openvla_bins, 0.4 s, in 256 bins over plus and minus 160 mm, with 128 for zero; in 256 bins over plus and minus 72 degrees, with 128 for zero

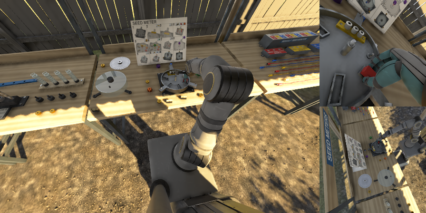R 181 -187 753, 1 57 82, 22 -80 55, 21, tips 13 23 105, 20 57 105, 6 56 106. Base. Head -10 58. Camera 586, 0 -53 -85

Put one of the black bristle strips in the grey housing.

123 125 111 128 131 134 93 128 123 128 128 131 128 128 132 128 128 128 128 128 128
